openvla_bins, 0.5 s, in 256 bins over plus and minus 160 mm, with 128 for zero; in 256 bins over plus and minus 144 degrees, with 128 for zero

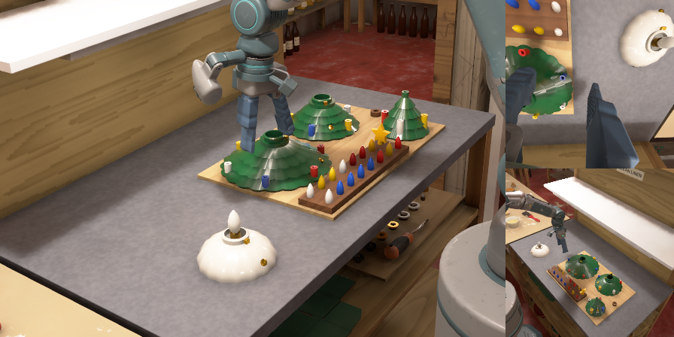R -5 -46 1320, -7 89 45, -77 24 -59, 79. Camera 690, -6 -89 -45

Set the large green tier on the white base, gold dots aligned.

150 101 207 126 108 122 225
